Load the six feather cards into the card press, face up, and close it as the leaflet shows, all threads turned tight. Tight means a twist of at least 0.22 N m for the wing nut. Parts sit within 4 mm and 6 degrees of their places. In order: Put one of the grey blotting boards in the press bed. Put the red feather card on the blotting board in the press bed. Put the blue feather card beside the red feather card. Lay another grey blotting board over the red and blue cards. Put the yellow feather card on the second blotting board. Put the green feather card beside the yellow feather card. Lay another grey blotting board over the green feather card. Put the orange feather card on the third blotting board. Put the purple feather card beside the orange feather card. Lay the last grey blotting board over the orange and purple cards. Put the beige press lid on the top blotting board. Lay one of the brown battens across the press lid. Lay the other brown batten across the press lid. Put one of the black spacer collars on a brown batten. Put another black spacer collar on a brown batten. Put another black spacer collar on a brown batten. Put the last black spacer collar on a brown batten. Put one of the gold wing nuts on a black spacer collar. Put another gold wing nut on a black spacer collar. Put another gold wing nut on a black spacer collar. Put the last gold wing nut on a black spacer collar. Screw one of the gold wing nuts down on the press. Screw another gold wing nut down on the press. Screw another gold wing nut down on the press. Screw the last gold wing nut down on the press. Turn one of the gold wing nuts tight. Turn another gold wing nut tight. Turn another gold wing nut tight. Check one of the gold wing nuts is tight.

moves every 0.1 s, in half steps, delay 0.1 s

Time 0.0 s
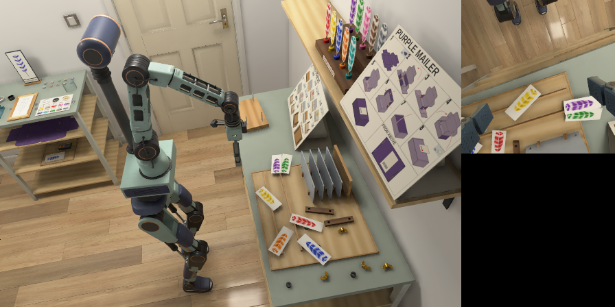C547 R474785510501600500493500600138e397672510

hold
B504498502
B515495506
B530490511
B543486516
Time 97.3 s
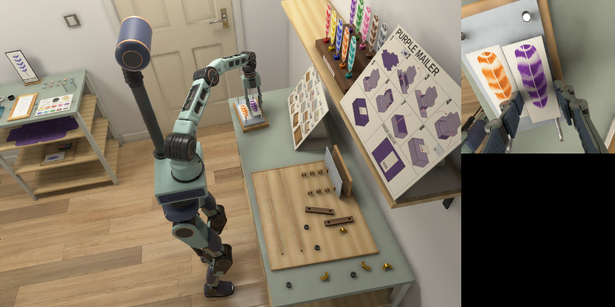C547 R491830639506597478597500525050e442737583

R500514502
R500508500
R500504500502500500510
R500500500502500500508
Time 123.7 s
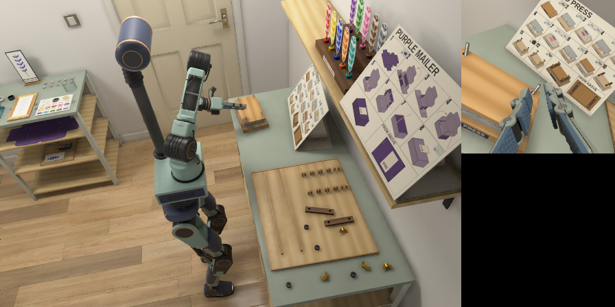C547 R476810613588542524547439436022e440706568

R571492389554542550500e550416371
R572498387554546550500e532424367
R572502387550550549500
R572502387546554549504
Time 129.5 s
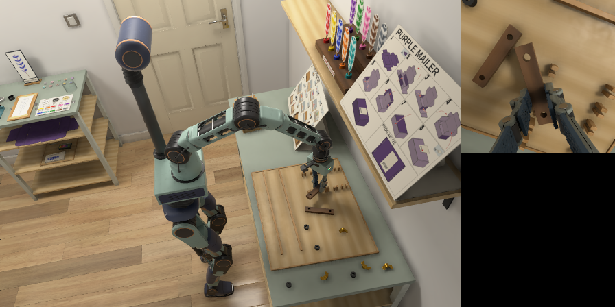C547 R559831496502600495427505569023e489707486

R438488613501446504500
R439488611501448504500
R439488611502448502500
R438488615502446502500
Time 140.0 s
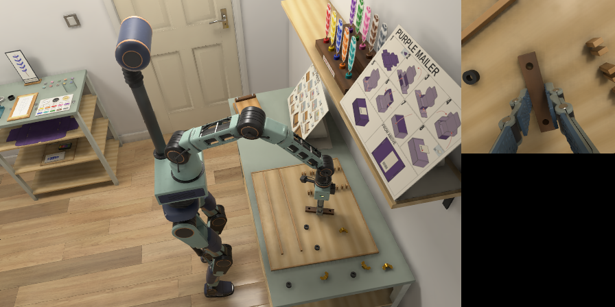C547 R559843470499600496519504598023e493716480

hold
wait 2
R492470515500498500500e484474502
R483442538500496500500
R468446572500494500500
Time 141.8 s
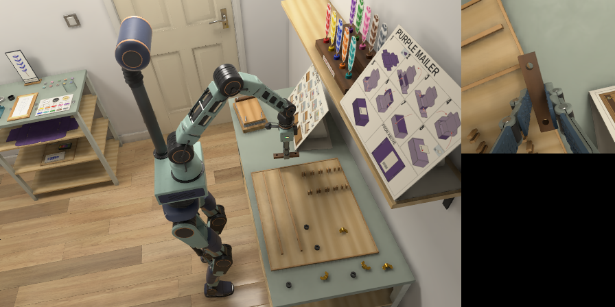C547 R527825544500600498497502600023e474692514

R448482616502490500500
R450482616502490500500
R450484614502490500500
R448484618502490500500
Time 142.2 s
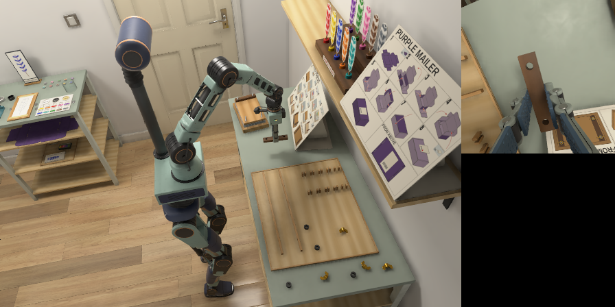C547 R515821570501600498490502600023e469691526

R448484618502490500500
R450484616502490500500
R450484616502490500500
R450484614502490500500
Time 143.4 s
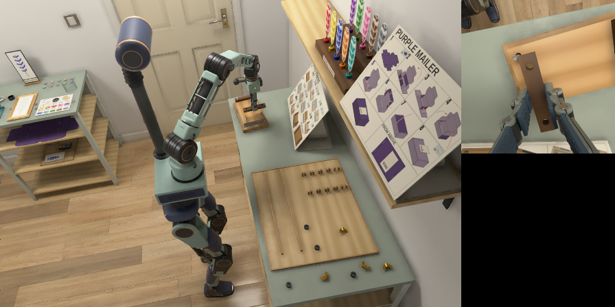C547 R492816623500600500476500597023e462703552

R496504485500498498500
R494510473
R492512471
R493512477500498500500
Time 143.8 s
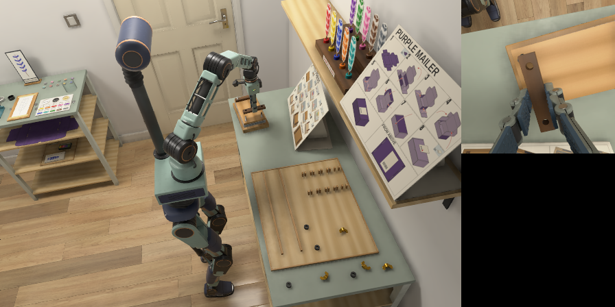C547 R491817620501600500475500597023e461701551

R496510485
R499506496
R500504500
R500504500
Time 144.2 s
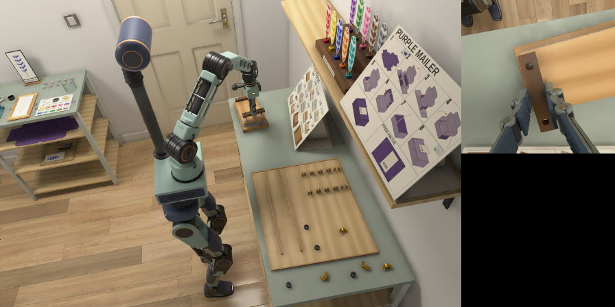C547 R490819617501600501474500597023e461700549

R500506500
R500508500
R500508500
R500508500
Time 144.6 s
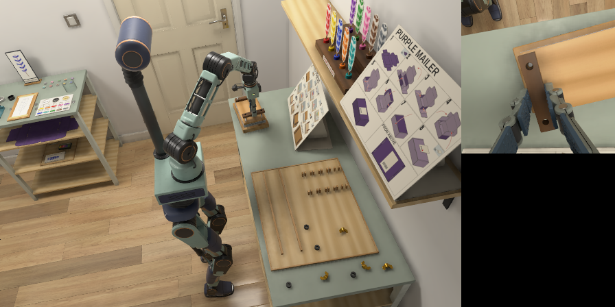C547 R490821617501600500474500597023e462700550

hold
hold
hold
R500514500
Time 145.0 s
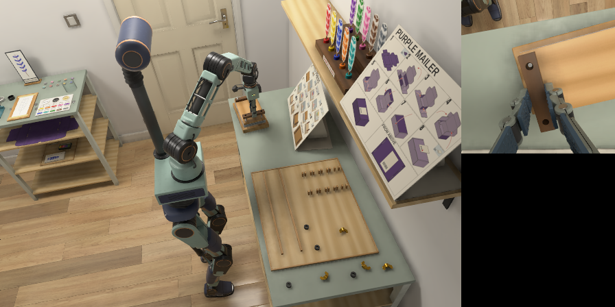C547 R490822617501600500474500597023e462701550

R500528500
R500534500
R500528502502500500500
R500516500
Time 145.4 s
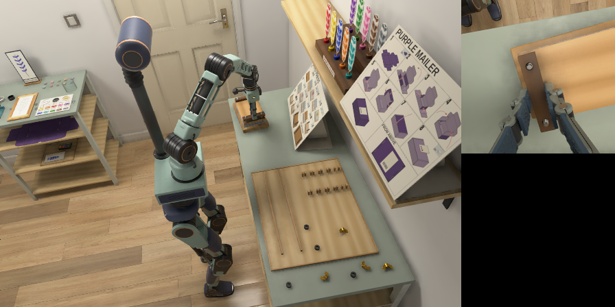C547 R490827617501600500474500597023e463703552

R500506500500500500513
R500500500
hold
hold
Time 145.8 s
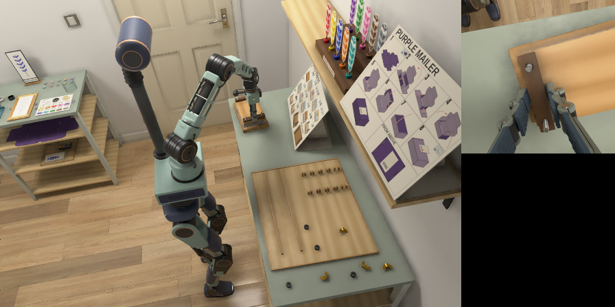C547 R490829617501600501474500597033e463704552

hold
hold
R505466491500496500500
R512436473498492500500
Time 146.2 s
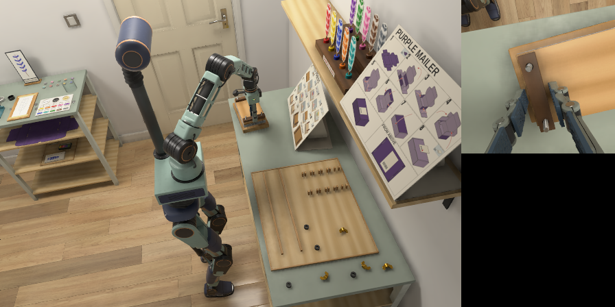C547 R490828616501600501473500596036e463704552

R525450435496486499500
R542482401492478499500
R550502386492476499500
R548508383492474499500
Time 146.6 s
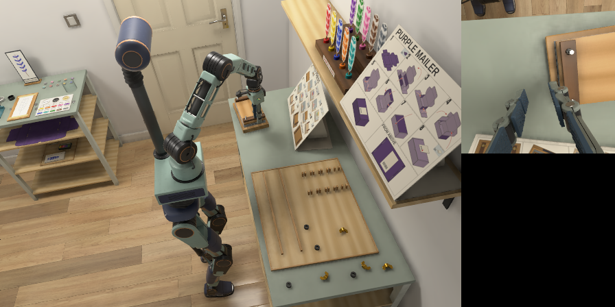C547 R497819600502600497461503592036e463696542

R546508383490474499500
R548508385490476499500
R548508381490476501500
R548508381490476501500e519492446
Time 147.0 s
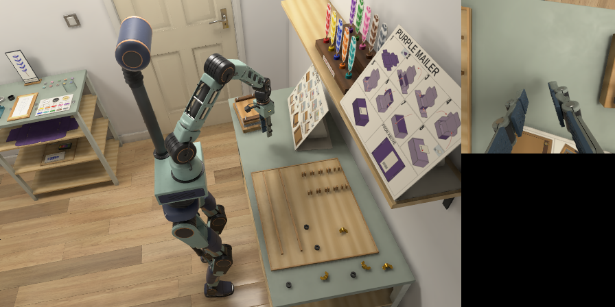C547 R507821575504600492444509583036e466691531

R550508382490474501500
R548508385492474501500
R548508385492476501500
R548508383490476501500
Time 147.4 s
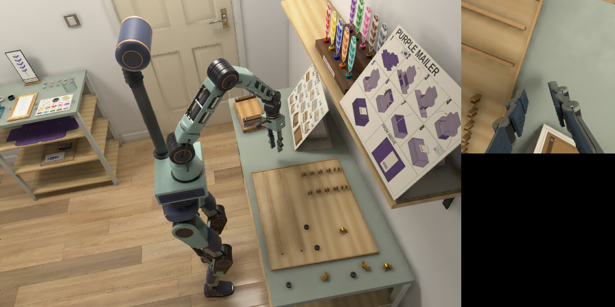C547 R518823548505599487429513569036e470690519

R548508385490476501500
R548508381490476501500
R548508385490476501500
R550508386490476503500
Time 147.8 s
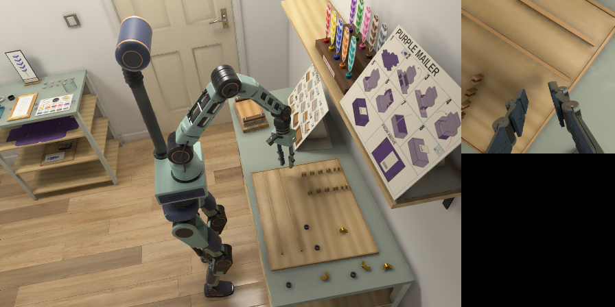C547 R529825522507598481418517554036e473690509

R550508382490474503500
R548508383490476503500
R548508383490476503500
R548508383490476503500
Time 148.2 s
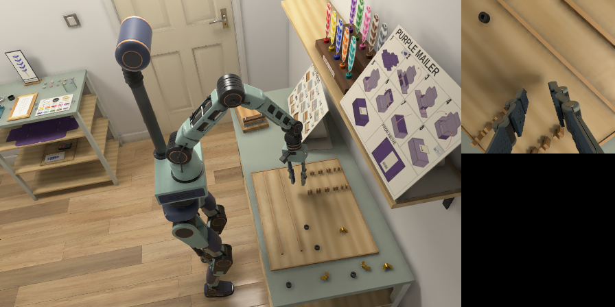C547 R540827497509596475409518537036e477693498

R548508383490476503500
R550508384490476503500e518526444
R550508386489476505500
R548508383489476505500
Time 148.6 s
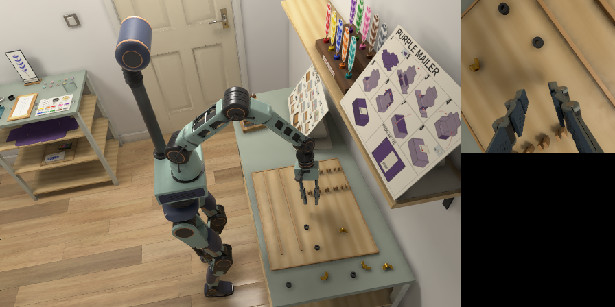C547 R550829471511595470403517518036e481698487

R548508383489476505500
R548508383489476505500
R548508383489476505500
R548506381489476505500
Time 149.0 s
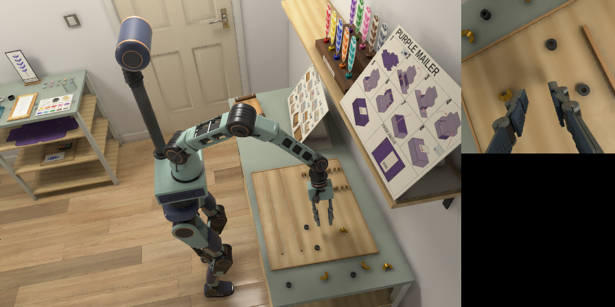C547 R561830445512593465401512499036e485707475

R548506385489476505500
R549508388487476504500
R552508384487476506500
R547508389489478507500
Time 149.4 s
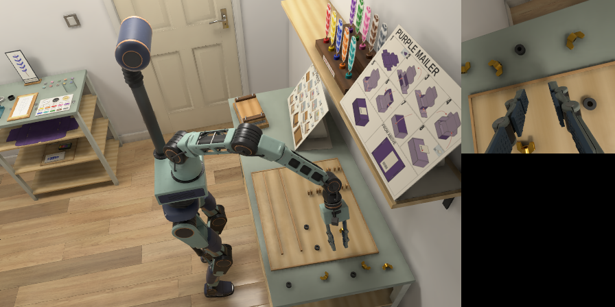C547 R571832419514590460402506480036e489719463

R539506406489482505500
R529504433492486501500
R518500468
R507500491498498500500
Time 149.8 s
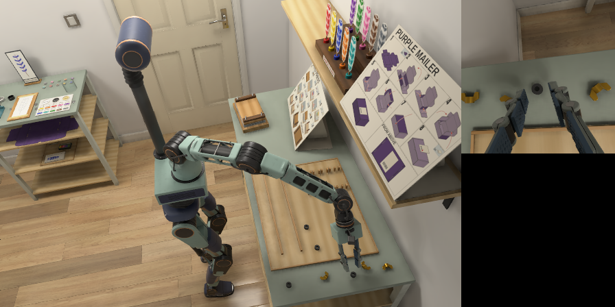C547 R578833400515589456405501468036e491734455

hold
hold
hold
hold
hold
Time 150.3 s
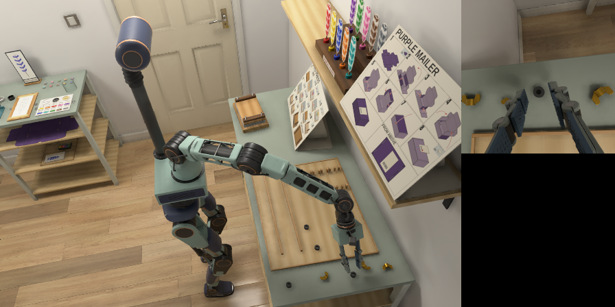C547 R579833400515588456405501468036e492735455

R502498502
hold
hold
hold
R503522492
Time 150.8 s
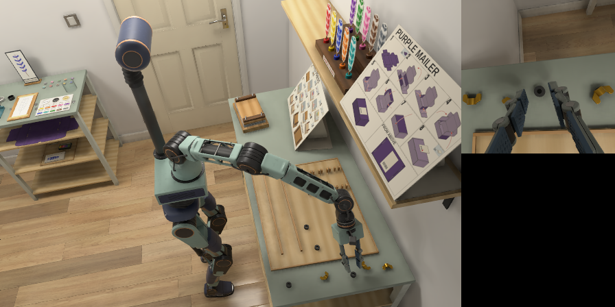C547 R579833400516588456405501468036e492735456

R506544487498500500500
R506554487
R506542489
R503524494
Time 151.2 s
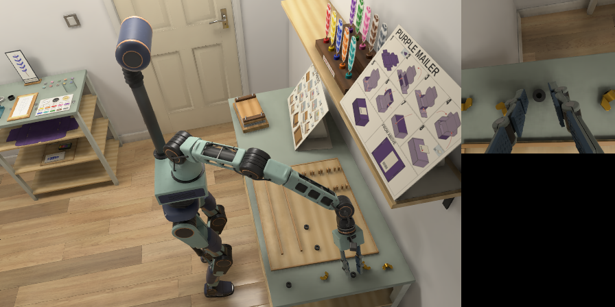C547 R580841398515588455405500468036e493742455

hold
hold
R500500500500500500472
hold
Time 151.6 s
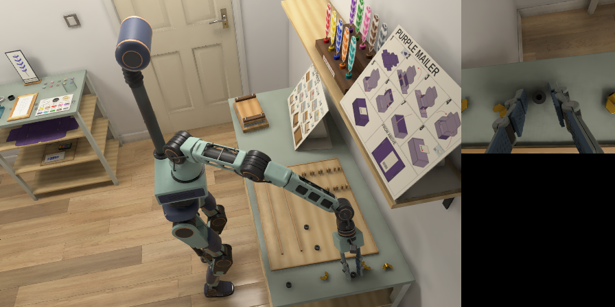C547 R580843397516588455405500468036e494745455

hold
hold
hold
hold
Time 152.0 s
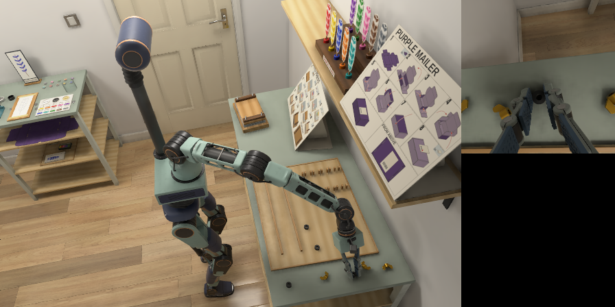C547 R580843397516588455405500468020e494745455

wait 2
R494466513500496500500
R487436535502492500500
R474432571504488503500e472400510
R464456602503484504500e471400522
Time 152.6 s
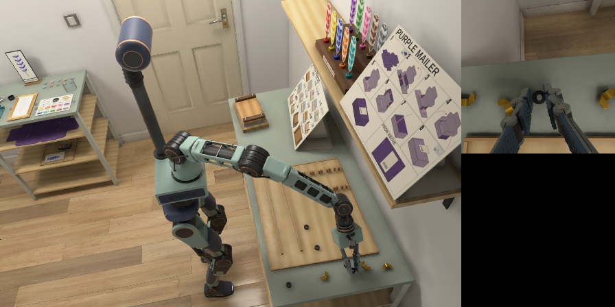C547 R579836401517588456406501465020e492736456

R460472620503480506500
R457480621505482507500
R457486621505482505500
R457490623505480505500
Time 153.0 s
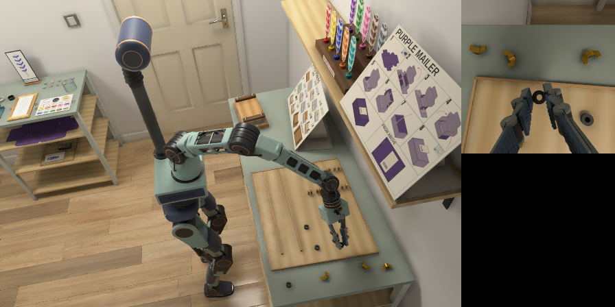C547 R571829425521589460412499453020e486715463

R459490624503480504500
R459492624503480504500
R457492625503480504500
R457490623503482504500
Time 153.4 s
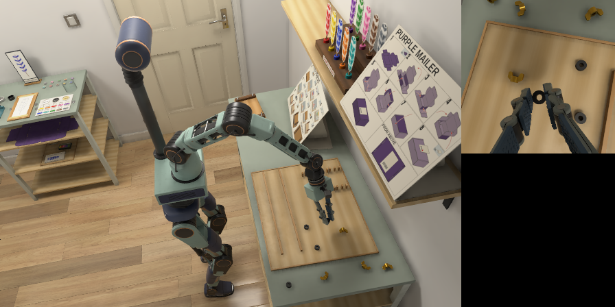C547 R562827452524591466420499440020e481702474

R459490624504482503500e481468540
R459492626504480503500e481472540
R457492623504480503500e482474544
R457492623504480503500
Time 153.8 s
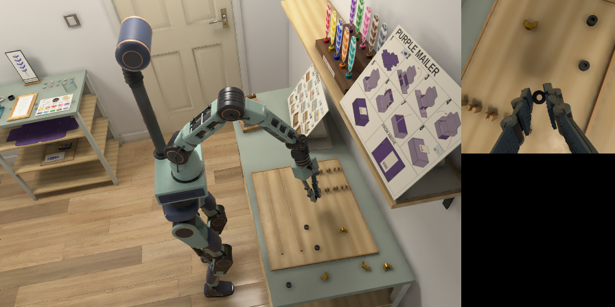C547 R552824479528592471430499429020e477694485

R457490623502480502500
R459490624502480502500
R457490623502480502500
R457492621504480501500
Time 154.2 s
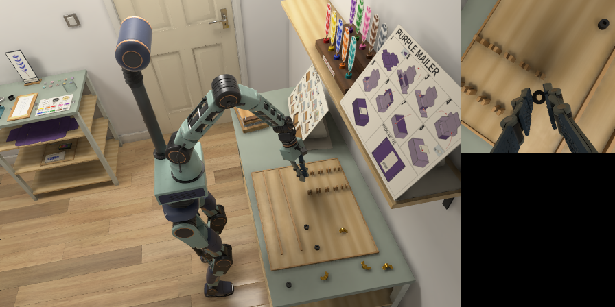C547 R543822507531592477442499419020e473690496

R458492619504480501500
R459490622502480500500
R459490624500480500500
R459492622502480500500e501504540
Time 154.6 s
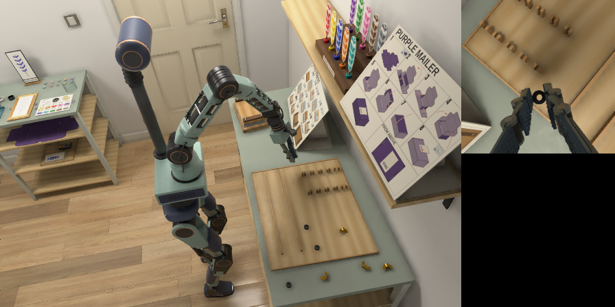C547 R534820534534593483455500411020e470688506

R458492619502480500500e503508539
R457490621502480498500
R457490623502480498500
R459490622500480498500
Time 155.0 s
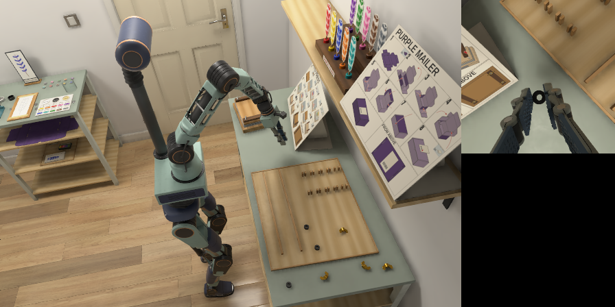C547 R524818561536592489469501405020e470689516

R459490622500480498500
R457490623502480498500
R457490621503480496500
R459490622501480496500
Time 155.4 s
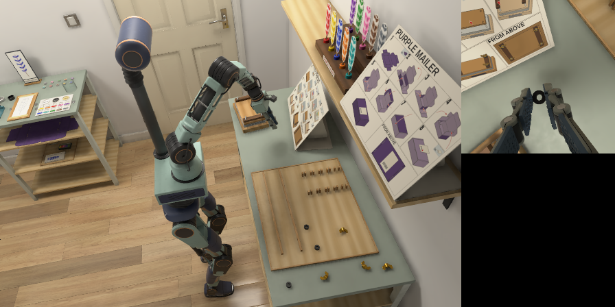C547 R515816588539592495483502401020e470693528

R459490622501480496500e500534561
R459490622501480496500e498538560
R457490621503480496500
R457492621501480496500
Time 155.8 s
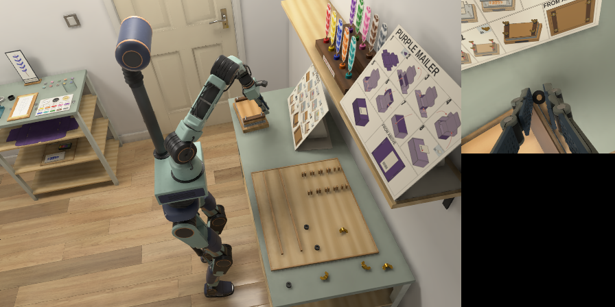C547 R506813615541591500498501400020e469701542

R457494623501480494500
R457496621501480494500
R459502622501480494500
R463510614501482494500
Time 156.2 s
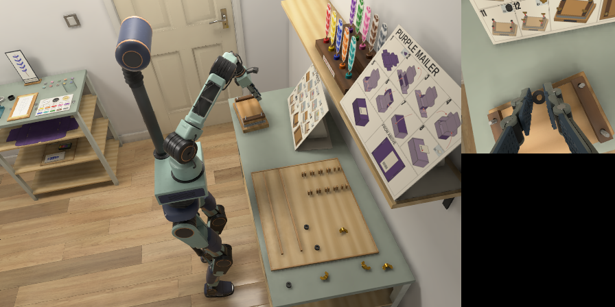C547 R496812642544590506513500401020e465712558

R469522593503484494500
R479528564503488496500
R492520531
hold
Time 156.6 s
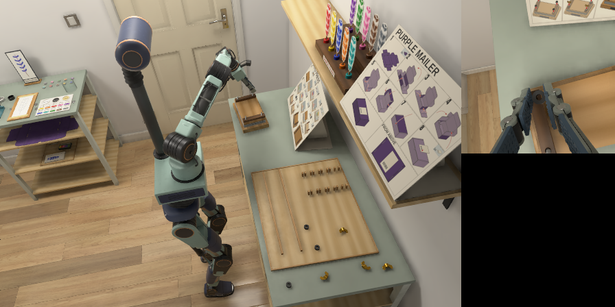C547 R489816662546588511524499403020e457725572

hold
hold
R500504502
R498508502500498502500
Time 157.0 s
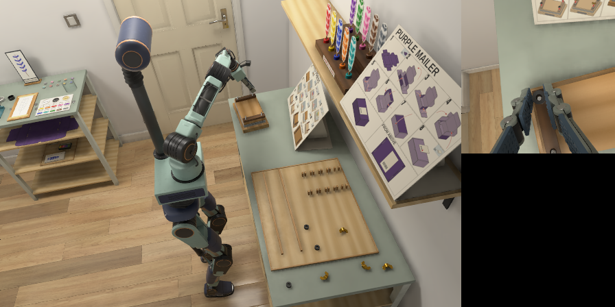C547 R489817663546588512525500403020e457726572

R498510502
R500510500500500502500
R500510500
R500508500
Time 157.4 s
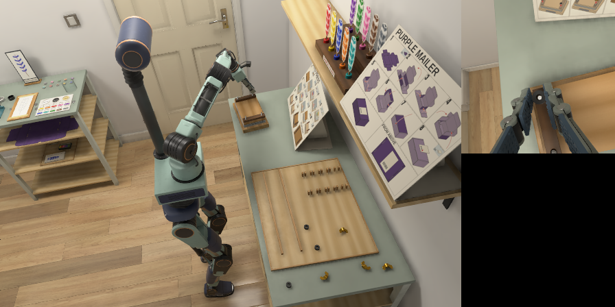C547 R489819664545589512525500403020e457727573

R500506500e506506499
R500508500
hold
hold
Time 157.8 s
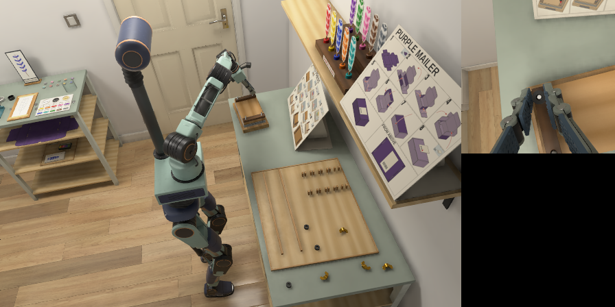C547 R489821664544589512525500403020e458728573

hold
R500512500
R500524502
R500520502
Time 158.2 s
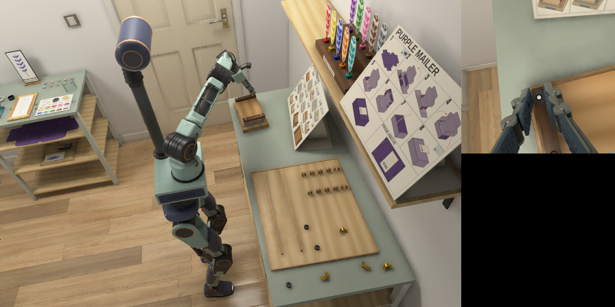C547 R489822664544589512525500403020e458729573

R500506500500500500513
hold
hold
hold
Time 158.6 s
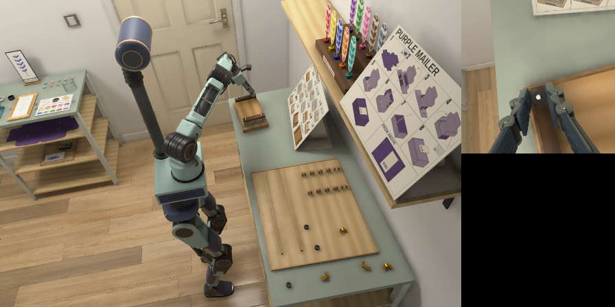C547 R489824664545589512525500403030e458730574

hold
hold
R504470482508516503500
R511444461517534506500
R520448424527558512500
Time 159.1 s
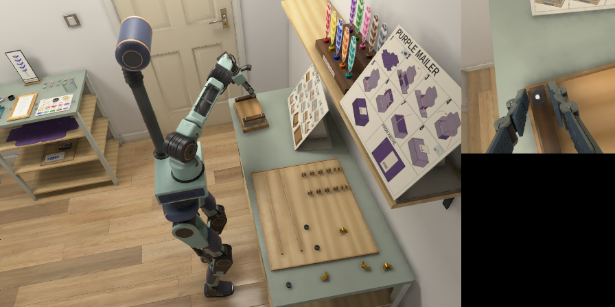C547 R489822663544589512521502402033e459728572

R526476395532574516500
R532490379534584519500e531420417
R531498377534586519500e523430420
R529504377532586518500e510438425
